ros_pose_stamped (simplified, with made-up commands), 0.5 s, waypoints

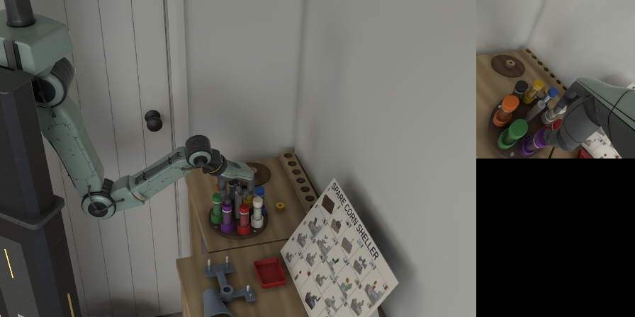R 369 -406 135, 2 -2 -100, 81 -59 3, 24, tips 19 27 148, 20 86 150, 8 53 87, -14 49 79. Base. Camera -1024 -1097 1415, 72 36 -59, 45 -89 1
pose: {position: {x: 0.3687, y: -0.4064, z: 0.1350}, orientation: {x: 0.892, y: 0.452, z: 0.005, w: 0.013}}
gripper: {position: 0.0239}
thumb: {thumb_x: 0.0194, thumb_y: 0.0266, thumb_z: 0.1485}
index: {index_x: 0.0195, index_y: 0.0865, index_z: 0.1502}
middle: {middle_x: 0.0078, middle_y: 0.0527, middle_z: 0.0872}
ring: {ring_x: -0.0136, ring_y: 0.0485, ring_z: 0.0794}
base: {forward: 0.0000, left: 0.0000, turn_left: 0.000}

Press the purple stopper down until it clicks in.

pose: {position: {x: 0.3674, y: -0.4049, z: 0.1172}, orientation: {x: 0.892, y: 0.452, z: 0.010, w: 0.016}}
thumb: {thumb_x: 0.0192, thumb_y: 0.0269, thumb_z: 0.1485}
index: {index_x: 0.0196, index_y: 0.0867, index_z: 0.1494}
middle: {middle_x: 0.0083, middle_y: 0.0525, middle_z: 0.0888}
ring: {ring_x: -0.0136, ring_y: 0.0487, ring_z: 0.0798}
base: {forward: -0.0001, left: 0.0000, turn_left: 0.000}
